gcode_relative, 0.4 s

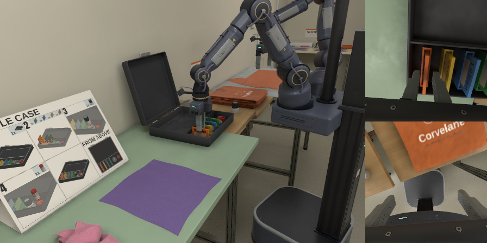R 349 -48 223, 0 0 -100, 0 -100 0, 110. L 253 596 71, 1 0 -100, 30 -95 0, 22. Base. Camera -459 1364 514, 68 -63 -37, -69 -72 -4

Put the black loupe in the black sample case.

T1 G91 G1 X-0.2 Y-0.3 Z0.0
T2 G91 G1 X12.1 Y-43.3 Z45.2 A0.0 B0.0 C0.0 S27.7
